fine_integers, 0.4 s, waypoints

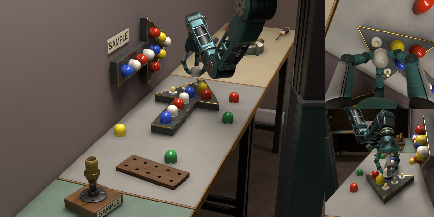R 235 -502 113, -1 -3 -100, 16 99 -3, 34, tips 0 -23 151, 24 14 151, -22 12 152. Base. Camera 330 1646 887, 2 -91 -41, -100 -2 0
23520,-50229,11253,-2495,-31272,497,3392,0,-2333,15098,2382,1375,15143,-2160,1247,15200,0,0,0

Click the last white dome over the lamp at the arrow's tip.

22157,-52462,9562,-2896,-31188,662,1940,0,642,13423,-1618,-725,12243,1840,-753,12100,1,0,-4
